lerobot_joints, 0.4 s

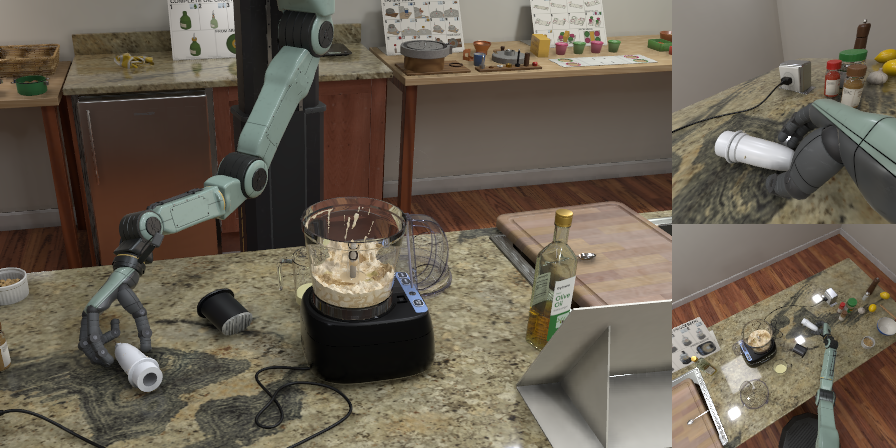R joints 58 38 58 22 -46 29, 603 -620 25, 67 12 -74, 18 -98 0, 57, tips 19 18 149, 31 94 150, 8 95 150, -13 48 79. Torso joints 669. Base. Camera 1835 -788 873, -80 40 -44, 44 90 1
{"j1.pos": 57.7, "j2.pos": 38.5, "j3.pos": 58.1, "j4.pos": 22.1, "j5.pos": -46.3, "j6.pos": 29.2, "grip.pos": 50, "thumb_x.pos": 19.1, "thumb_y.pos": 17.9, "thumb_z.pos": 148.9, "index_x.pos": 30.7, "index_y.pos": 94.2, "index_z.pos": 150.1, "middle_x.pos": 8.0, "middle_y.pos": 94.5, "middle_z.pos": 149.8, "ring_x.pos": -13.3, "ring_y.pos": 48.1, "ring_z.pos": 79.3, "t1.pos": 669.2, "forward.pos": 0.0, "left.pos": 0.0, "turn_left.pos": 0.0}

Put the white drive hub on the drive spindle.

{"j1.pos": 57.6, "j2.pos": 38.5, "j3.pos": 58.1, "j4.pos": 22.0, "j5.pos": -46.3, "j6.pos": 29.3, "grip.pos": 35, "thumb_x.pos": 19.2, "thumb_y.pos": 29.3, "thumb_z.pos": 148.9, "index_x.pos": 30.7, "index_y.pos": 85.4, "index_z.pos": 150.1, "middle_x.pos": 8.0, "middle_y.pos": 85.9, "middle_z.pos": 149.8, "ring_x.pos": -13.5, "ring_y.pos": 48.0, "ring_z.pos": 79.6, "t1.pos": 669.1, "forward.pos": 0.0, "left.pos": 0.0, "turn_left.pos": 0.0}
